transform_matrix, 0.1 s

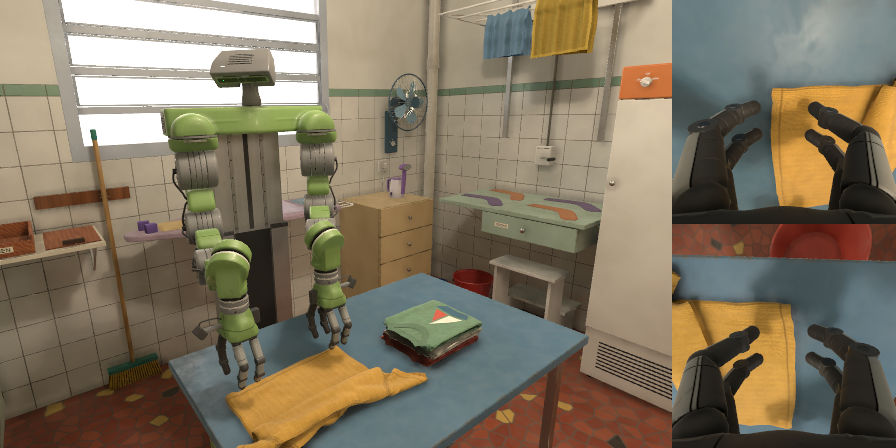R 552 -240 60, 3 0 -100, -98 -18 -3, 53, tips 18 -35 147, 18 34 147, -18 34 147, -18 -34 146. L 513 -3 54, 3 0 -100, 99 13 3, 52, tips 19 34 147, 18 -34 146, -18 -34 146, -18 34 146. Base. Camera 1343 -435 599, -84 47 -26, 49 87 -2
right matrix: 0.178 -0.984 0.027 0.552 -0.984 -0.178 0.003 -0.240 0.002 -0.027 -1.000 0.060; gripper: 0.053; thumb: 0.018 -0.035 0.147; index: 0.018 0.034 0.147; middle: -0.018 0.034 0.147; ring: -0.018 -0.034 0.146
left matrix: -0.133 0.991 0.030 0.513 0.991 0.133 0.005 -0.003 0.001 0.031 -1.000 0.054; gripper: 0.052; thumb: 0.019 0.034 0.147; index: 0.018 -0.034 0.146; middle: -0.018 -0.034 0.146; ring: -0.018 0.034 0.146
base: 0.000 0.000 0.000

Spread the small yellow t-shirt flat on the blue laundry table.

right matrix: 0.195 -0.980 0.044 0.554 -0.981 -0.195 0.010 -0.248 -0.001 -0.045 -0.999 0.043; thumb: 0.019 -0.035 0.147; middle: -0.018 0.035 0.147
left matrix: -0.133 0.990 0.046 0.512 0.991 0.133 0.004 -0.005 -0.002 0.046 -0.999 0.039; middle: -0.018 -0.035 0.146; ring: -0.018 0.035 0.146
